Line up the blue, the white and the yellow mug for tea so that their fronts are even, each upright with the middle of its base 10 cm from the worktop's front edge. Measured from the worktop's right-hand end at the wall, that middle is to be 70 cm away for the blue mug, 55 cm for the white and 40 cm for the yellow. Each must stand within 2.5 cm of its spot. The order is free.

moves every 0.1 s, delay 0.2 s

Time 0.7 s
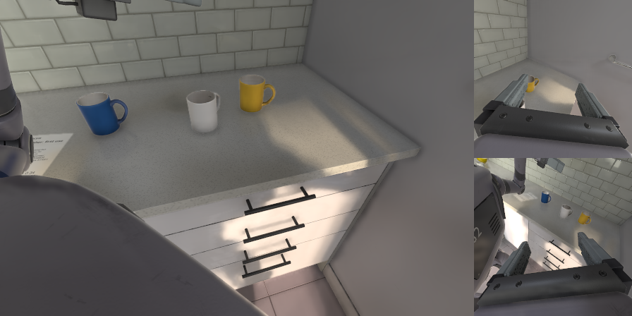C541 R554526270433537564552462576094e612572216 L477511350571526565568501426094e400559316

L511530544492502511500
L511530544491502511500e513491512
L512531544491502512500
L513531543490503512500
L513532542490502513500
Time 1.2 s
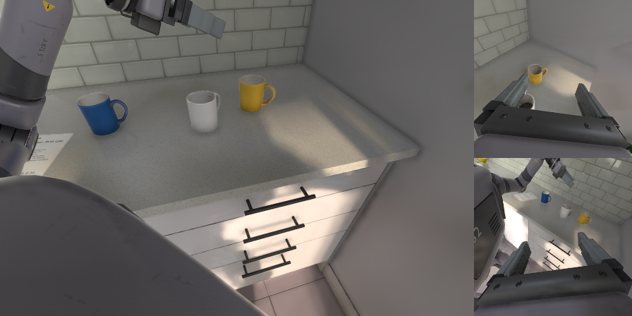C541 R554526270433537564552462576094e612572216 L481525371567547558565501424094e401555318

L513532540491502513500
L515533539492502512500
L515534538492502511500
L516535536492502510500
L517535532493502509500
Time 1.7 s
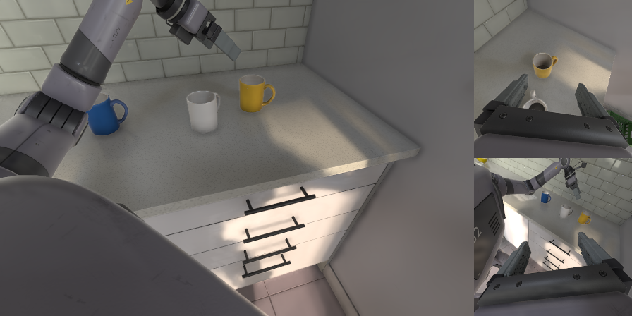C541 R554526270433537564552462576094e612572215 L488545395555571543561501421094e422553330

L516531525495501507500
L513524516497500505500
L508514509499500503500
hold
hold
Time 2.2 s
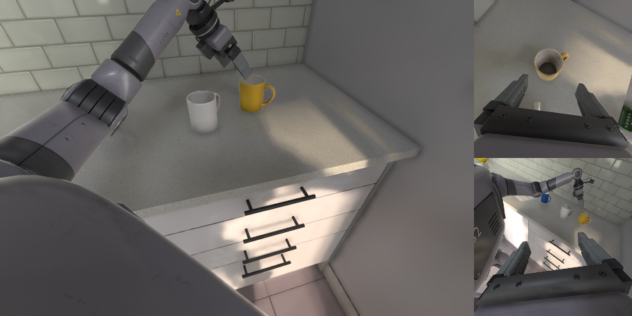C541 R554526270433537564552462576094e612572215 L495559406548581535559500419094e435550333

hold
L501501501
L502506506
L504513511
L507519515
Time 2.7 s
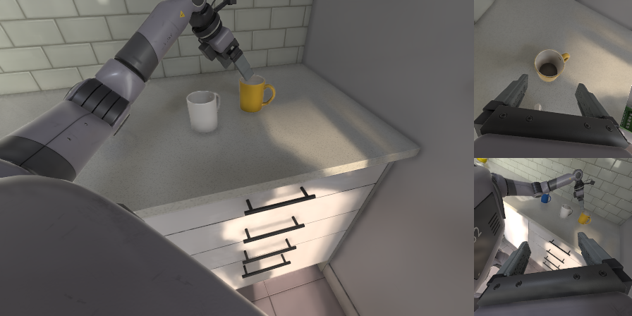C541 R554526271433537564552462576094e612572215 L495560407548581535559500419094e437550334

L510524517499500500500
L514528516
L518530514
L519530513
L517527512
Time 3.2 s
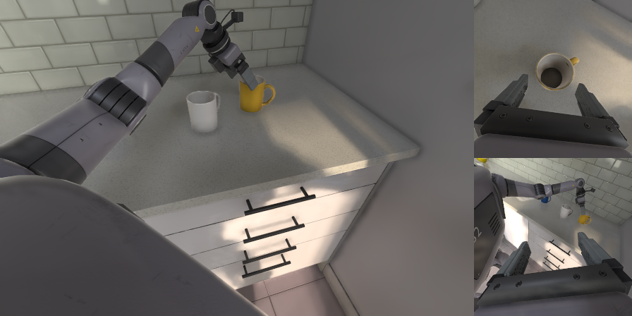C541 R554526271433537564552462576094e612572215 L501573416548581534559499419094e447550334

L512521509
L508513506
L504506503
L502502501
hold
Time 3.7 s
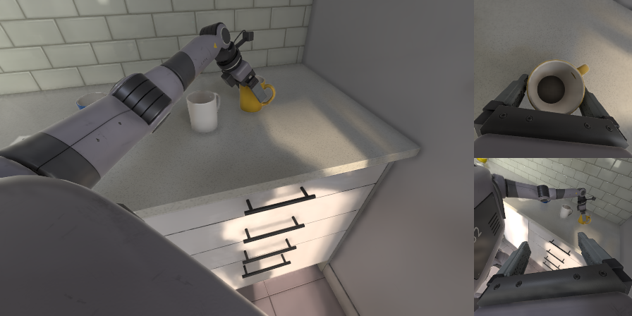C541 R554526270433537564552462576094e612572215 L507583420548581534559499419094e456548334

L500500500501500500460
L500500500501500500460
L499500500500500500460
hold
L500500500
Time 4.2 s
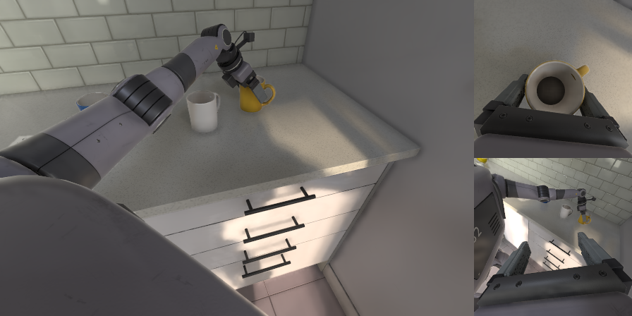C541 R554526270433537564552462576094e612572215 L507583420548581535559500419094e456548334

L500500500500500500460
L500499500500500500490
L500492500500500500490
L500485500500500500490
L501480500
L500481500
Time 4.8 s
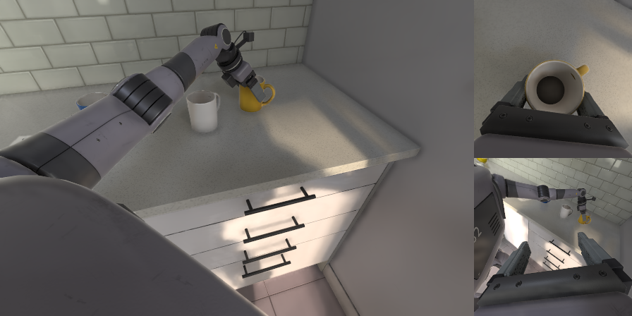C541 R554526270433537564552462576094e612572215 L507581420548581535559500419082e456547334

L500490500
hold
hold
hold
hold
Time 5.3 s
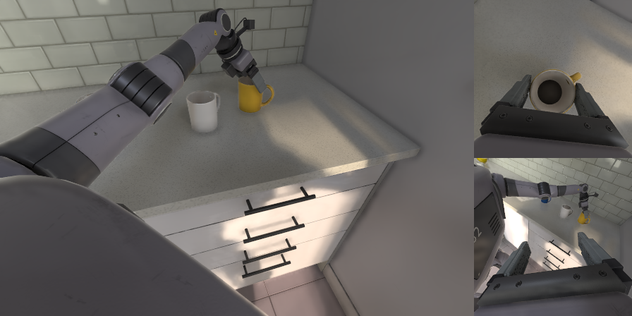C541 R554526270433537564552462576094e612572215 L507575420548581535559500419083e457544334

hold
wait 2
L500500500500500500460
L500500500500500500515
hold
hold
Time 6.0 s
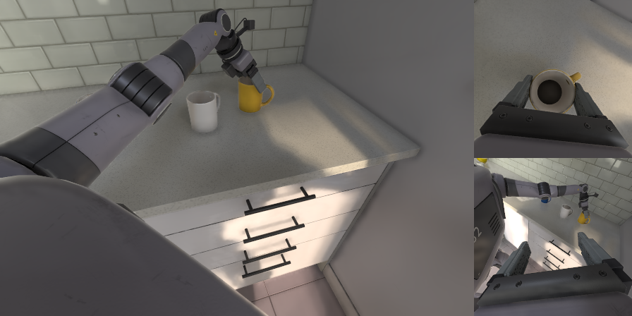C541 R554526271433537564552462576094e612572215 L507575420548581535559500419078e457544334

hold
hold
hold
L499503500
L498511499
L497518498
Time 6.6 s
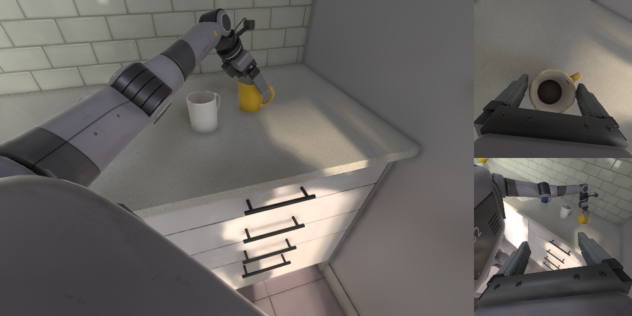C541 R554526271433537564552462576094e612572215 L507575420548581535559500419093e457544334

L496519498
L497514498
L499507499
hold
L500500500
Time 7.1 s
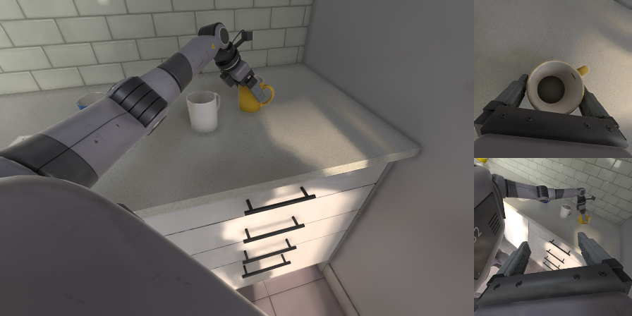C541 R554526270433537564552462576094e612572215 L506583419548581535559500419093e453550334

L500500500500500500460
L500500500500500500460
L500500500500500500460
hold
hold
L500500500500500500490
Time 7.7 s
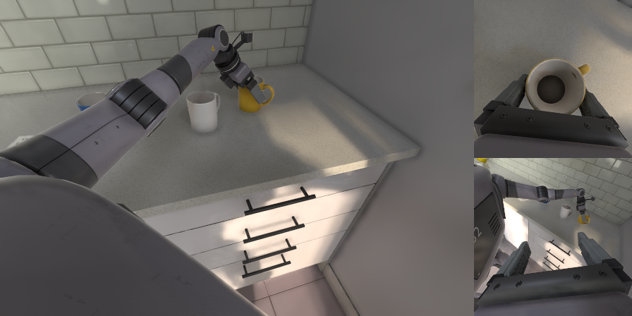C541 R554526271433537564552462576094e612572215 L506583419548581535559500419081e453550334

L500498500500500500490
L500491500500500500490
L500483500
L500479500
L500482500
L500490500
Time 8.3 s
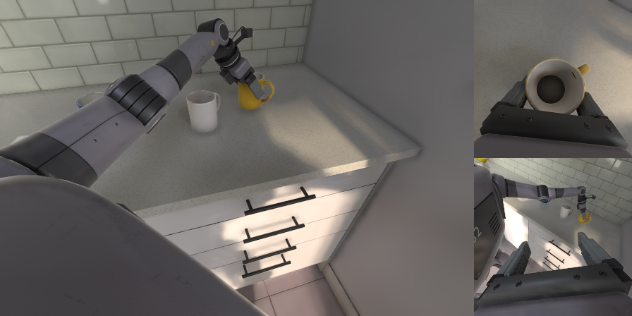C541 R554526271433537564552462576094e612572215 L506578419548581535559500419081e454547334

hold
hold
L502499490500499499500e489516499
L504499479500497499500
L505499468500495500500
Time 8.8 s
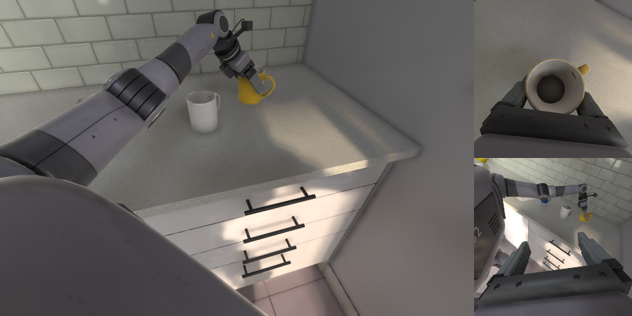C541 R554526270433537564552462576094e612572215 L506576418548581535559500420081e452548334

L507498460500494500500
L508499454500493500500
L508499450500492499500
L509499449500491499500
L509499449500490499500
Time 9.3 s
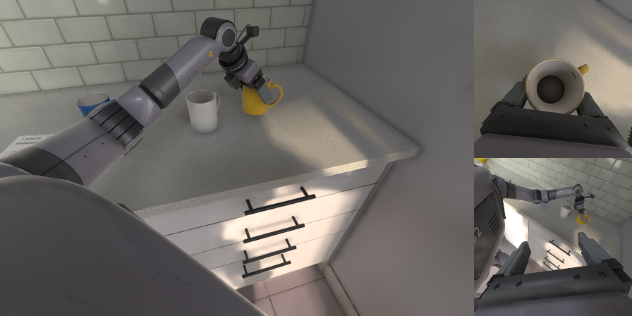C541 R554526270433537564552462576094e612572215 L510575397543580541569500427081e438562331

L509499449499490500500
L509499449499491500500e503511496
L509503451500493500500e506513495
L508509455500494499500
L506514467
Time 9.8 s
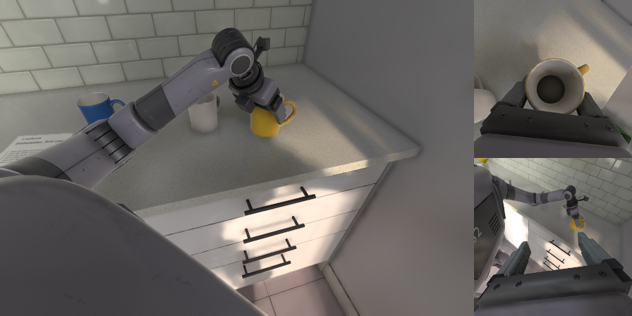C541 R554526271433537564552462576094e612572216 L515575373537580547579500438081e436567329

L504517481
L502515493
L501511498500500501513
L500505500
hold
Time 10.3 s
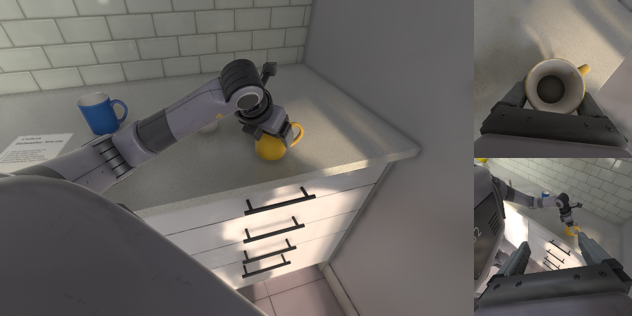C541 R554526270433537564552462576094e612572215 L518583362535580549581500442081e436573326

hold
hold
hold
L500488500
L499475500
L497460502
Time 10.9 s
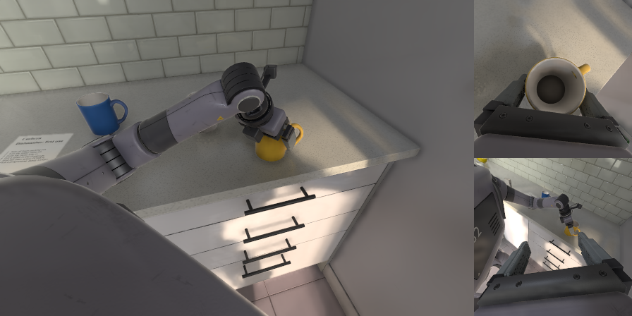C541 R554526270433537564552462576094e612572215 L518584362534581548581500442094e436573326

L491456505499499500500e504474512
L475466514498498501500e486473509
L459482522496497503500e471478504
L449493526494496504500e464487498
L448499527493496504500
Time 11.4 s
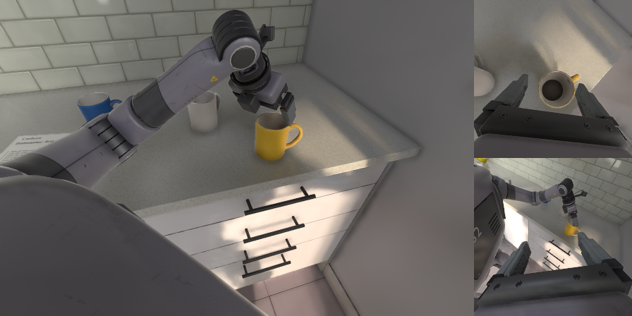C541 R554526271433537564552462576094e612572216 L510566365533582547582500443094e432561331

L448501527493495504500
L448502527494495504500
L449501526495495504500
L453501524495496504500
L463501519496497503500
